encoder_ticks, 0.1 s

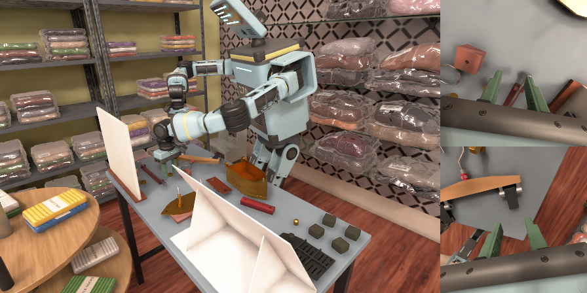R joints 103 33 -103 104 -94 77 22, 440 -134 144, 0 0 -100, 77 -64 0, 40. L joints 86 24 -91 67 -101 77 -16, 561 174 59, 0 0 -100, 86 51 0, 40. Torso joints 493. Base. Camera 683 1163 609, -31 -86 -40, -93 35 -3
3218,2422,871,3235,980,2924,2294,40,3031,2322,1018,2808,894,2925,1870,40,493,0,0,2048

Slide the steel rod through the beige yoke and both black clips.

3218,2422,871,3235,980,2924,2294,40,3032,2297,1020,2721,909,2916,1717,40,493,0,0,2048
